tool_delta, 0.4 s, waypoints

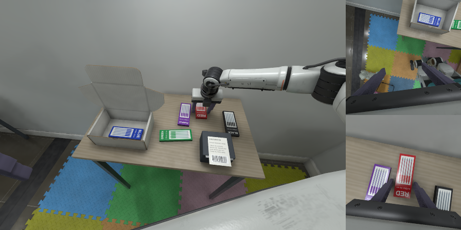R 151 528 474, 2 97 26, 100 0 -7, 71. L -371 280 64, 0 100 0, 97 0 24, 128. Base. Head -14 50. Camera 547, 0 77 64, 100 0 0

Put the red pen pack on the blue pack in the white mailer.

R500500502500500500483 L500500500 B500500500 E500500
